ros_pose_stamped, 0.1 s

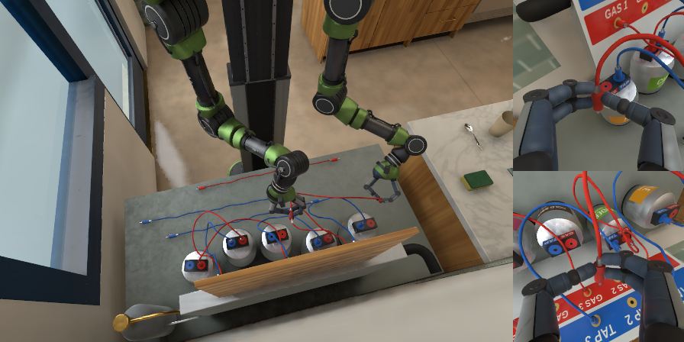R 461 30 305, 33 30 -89, 2 94 33, 6, tips 0 -11 126, 12 11 130, -12 13 131. L 452 368 257, 85 -34 -41, -48 -82 -32, 7, tips 0 11 126, 12 -12 130, -12 -13 130. Base. Camera 764 -106 1250, -46 4 -89, 14 99 -3
right_pose: {position: {x: 0.4613, y: 0.0303, z: 0.3047}, orientation: {x: 0.040, y: 0.972, z: 0.163, w: 0.165}}
right_gripper: {position: 0.0061}
right_thumb: {thumb_x: 0.0000, thumb_y: -0.0109, thumb_z: 0.1260}
right_index: {index_x: 0.0115, index_y: 0.0114, index_z: 0.1304}
right_middle: {middle_x: -0.0115, middle_y: 0.0133, middle_z: 0.1310}
left_pose: {position: {x: 0.4516, y: 0.3682, z: 0.2565}, orientation: {x: 0.784, y: -0.303, z: 0.541, w: 0.006}}
left_gripper: {position: 0.0066}
left_thumb: {thumb_x: 0.0000, thumb_y: 0.0113, thumb_z: 0.1262}
left_index: {index_x: 0.0115, index_y: -0.0121, index_z: 0.1303}
left_middle: {middle_x: -0.0115, middle_y: -0.0126, middle_z: 0.1304}
base: {forward: 0.0000, left: 0.0000, turn_left: 0.000}

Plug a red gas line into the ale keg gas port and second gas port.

right_pose: {position: {x: 0.5176, y: 0.0698, z: 0.2772}, orientation: {x: -0.024, y: 0.982, z: 0.147, w: 0.114}}
right_gripper: {position: 0.0000}
right_thumb: {thumb_x: 0.0000, thumb_y: 0.0035, thumb_z: 0.1168}
right_index: {index_x: 0.0115, index_y: -0.0008, index_z: 0.1227}
right_middle: {middle_x: -0.0115, middle_y: -0.0012, middle_z: 0.1227}
left_pose: {position: {x: 0.4914, y: 0.3481, z: 0.2666}, orientation: {x: 0.755, y: -0.234, z: 0.608, w: 0.066}}
left_gripper: {position: 0.0000}
left_thumb: {thumb_x: 0.0000, thumb_y: -0.0015, thumb_z: 0.1182}
left_index: {index_x: 0.0115, index_y: 0.0009, index_z: 0.1230}
left_middle: {middle_x: -0.0115, middle_y: 0.0009, middle_z: 0.1229}
base: {forward: -0.0001, left: 0.0000, turn_left: 0.000}
